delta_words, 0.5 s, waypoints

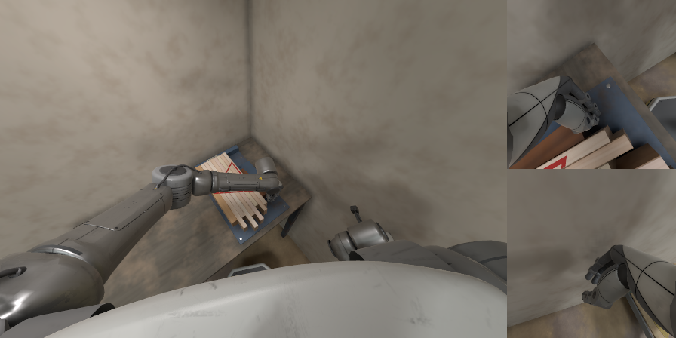R 420 677 152, 1 99 11, 100 -1 -5, 23, tips 15 31 134, 25 70 135, 7 70 135, -11 71 131. L 79 774 371, -29 90 -32, -74 -42 -52, 0, tips 18 -45 133, 25 -55 136, 6 -54 134, -10 -55 131. Base. Head -10 54. Camera 804, 0 81 58, 100 0 0

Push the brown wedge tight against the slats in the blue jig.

R left 1 away 2 tipaway 0t501500500i500501501 L left 12 away 16 ccw 1 tipleft 1t500497500i499503499m500500500r498499500 B500500500
